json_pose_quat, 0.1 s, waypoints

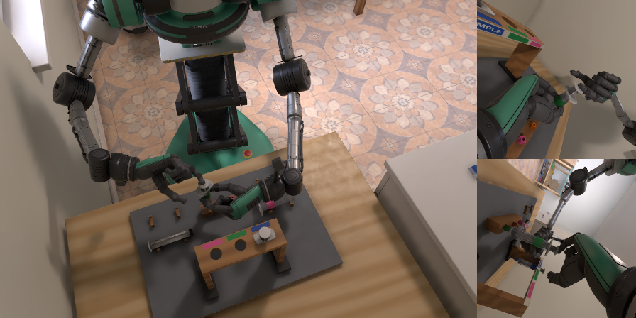R 602 -92 185, 75 62 -22, -63 78 4, 30, tips 13 19 124, 13 81 125, 6 45 63, -10 43 56, -21 38 54. L 587 -53 122, -52 -84 -14, -85 53 -2, 7, tips 15 -33 124, 15 -67 125, 6 -44 66, -10 -41 59, -20 -38 54. Base. Camera 1027 -22 1000, -52 6 -85, 17 98 -3
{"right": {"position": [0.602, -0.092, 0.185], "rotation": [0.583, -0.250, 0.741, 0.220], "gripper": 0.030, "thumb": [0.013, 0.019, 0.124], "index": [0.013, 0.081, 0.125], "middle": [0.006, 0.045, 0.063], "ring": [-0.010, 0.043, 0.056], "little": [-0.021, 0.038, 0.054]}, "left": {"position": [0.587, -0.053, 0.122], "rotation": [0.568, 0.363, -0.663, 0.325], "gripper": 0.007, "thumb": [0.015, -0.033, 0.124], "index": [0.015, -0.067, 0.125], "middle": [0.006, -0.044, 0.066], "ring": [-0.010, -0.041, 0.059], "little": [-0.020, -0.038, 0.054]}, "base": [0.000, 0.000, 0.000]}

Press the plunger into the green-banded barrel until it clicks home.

{"right": {"position": [0.602, -0.091, 0.176], "rotation": [0.576, -0.261, 0.747, 0.204], "gripper": 0.025, "thumb": [0.015, 0.020, 0.125], "index": [0.015, 0.075, 0.126], "middle": [0.006, 0.044, 0.075], "ring": [-0.010, 0.041, 0.066], "little": [-0.021, 0.039, 0.060]}, "left": {"position": [0.588, -0.054, 0.121], "rotation": [0.575, 0.363, -0.658, 0.326], "gripper": 0.000, "thumb": [0.017, -0.050, 0.118], "index": [0.018, -0.050, 0.120], "middle": [0.006, -0.044, 0.067], "ring": [-0.010, -0.041, 0.058]}}
